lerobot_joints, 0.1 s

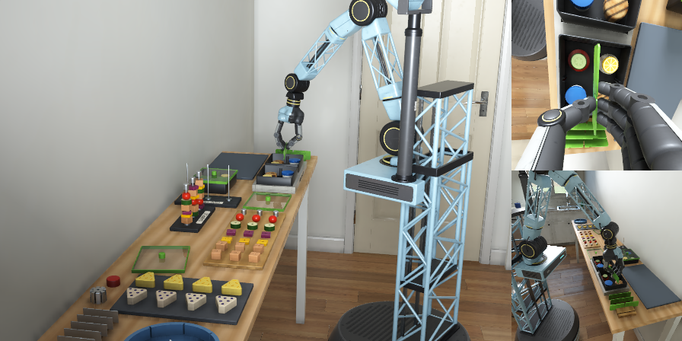R joints -3 15 -5 123 11 35 -42, 609 13 1001, 14 8 -99, 84 52 16, 0, tips 0 -11 175, 30 8 178, 0 8 177, -30 9 177. Torso joints 477. Base. Camera -1100 2314 1688, 61 -75 -27, -77 -63 0
{"j1.pos": -3.0, "j2.pos": 15.2, "j3.pos": -4.7, "j4.pos": 122.9, "j5.pos": 11.0, "j6.pos": 34.9, "j7.pos": -42.0, "grip.pos": 0, "thumb_x.pos": 0.0, "thumb_y.pos": -11.3, "thumb_z.pos": 174.6, "index_x.pos": 30.3, "index_y.pos": 7.6, "index_z.pos": 177.5, "middle_x.pos": 0.0, "middle_y.pos": 8.1, "middle_z.pos": 177.3, "ring_x.pos": -30.3, "ring_y.pos": 8.6, "ring_z.pos": 176.9, "t1.pos": 477.0, "forward.pos": 0.0, "left.pos": 0.0, "turn_left.pos": 0.0}

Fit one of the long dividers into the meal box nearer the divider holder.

{"j1.pos": -4.5, "j2.pos": 15.2, "j3.pos": -5.2, "j4.pos": 123.9, "j5.pos": 11.0, "j6.pos": 33.7, "j7.pos": -37.5, "grip.pos": 0, "thumb_x.pos": 0.0, "thumb_y.pos": 21.3, "thumb_z.pos": 154.5, "index_x.pos": 30.3, "index_y.pos": -10.2, "index_z.pos": 168.7, "middle_x.pos": 0.0, "middle_y.pos": -9.8, "middle_z.pos": 168.5, "ring_x.pos": -30.3, "ring_y.pos": -8.0, "ring_z.pos": 169.4, "t1.pos": 477.0, "forward.pos": 0.0, "left.pos": 0.0, "turn_left.pos": 0.0}
